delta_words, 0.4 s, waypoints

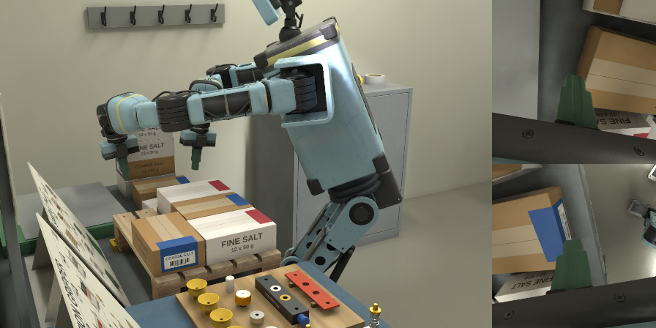R -175 583 1755, -13 99 -8, 91 15 40, 0. L -388 583 1664, 12 99 6, 90 -14 41, 0. Base. Camera 1453, 0 31 95, 100 1 0

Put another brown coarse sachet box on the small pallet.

R left 6 down 44 near 3 tipaway 1 ccw 1 L right 8 down 44 away 2 open 1 B500500500
